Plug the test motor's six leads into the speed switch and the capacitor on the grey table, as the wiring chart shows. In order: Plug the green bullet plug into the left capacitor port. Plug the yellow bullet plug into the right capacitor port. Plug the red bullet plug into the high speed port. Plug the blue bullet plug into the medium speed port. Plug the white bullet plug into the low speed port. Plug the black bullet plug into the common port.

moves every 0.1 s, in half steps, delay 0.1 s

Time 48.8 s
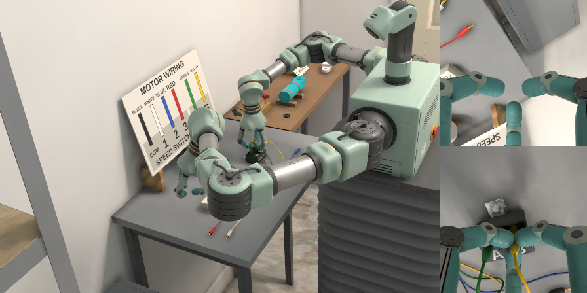C532 R505762672500600500598499522004t500491632i509505632m490505632e567683700 L454728565467594509450491414022t500519633i516491632m483491632e487678491

hold
R502494500t500509493i487493490m513492490
R502496500t500500499i499500500m501500500
Rt500498500i501501500m499501500
Rt500497500i502501500m498501500
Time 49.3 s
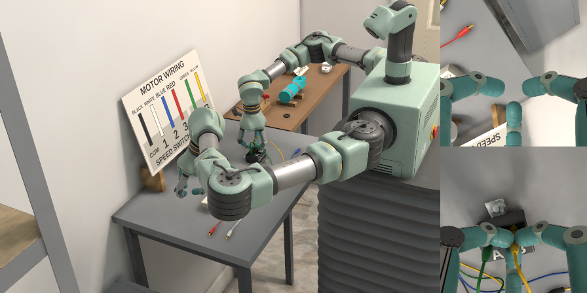C532 R505762672500600500598500522005t500491632i509505632m490506633e567683700 L454728565467594509450491414022t500519633i516491632m483491632e487678491

Rt500496499i503502499m497502499
R504500501t500492500i507504499m494504499
R504500501t500489501i509505500m491505500
Ri507504501m494504501
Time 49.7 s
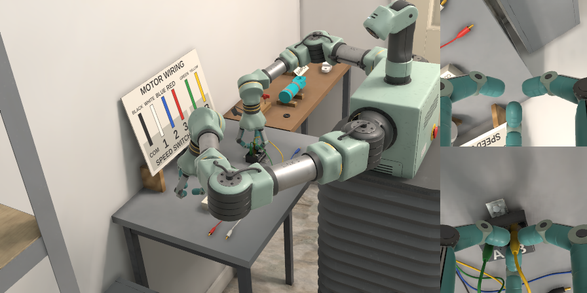C532 R505762672500600500598500522015t500485632i513507632m486508632e567683700 L454728565467594509450491414022t500519633i516491632m483491632e487678491

hold
Ri501501500
R504500501
R504502501
hold
